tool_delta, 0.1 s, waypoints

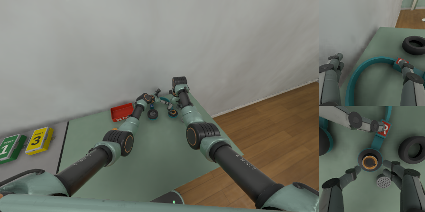R 111 596 505, 0 100 0, 85 0 53, 50, tips 0 -34 145, 12 33 147, -12 33 147. L 30 603 639, 56 52 64, 67 18 -72, 126, tips 0 73 146, 12 -74 147, -12 -74 147. Base. Camera 1461, 0 74 67, 100 0 0

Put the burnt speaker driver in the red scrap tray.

R500501501500499499501t500500500i500501500m500501500 L495502502500498501500t500499500 B500500500
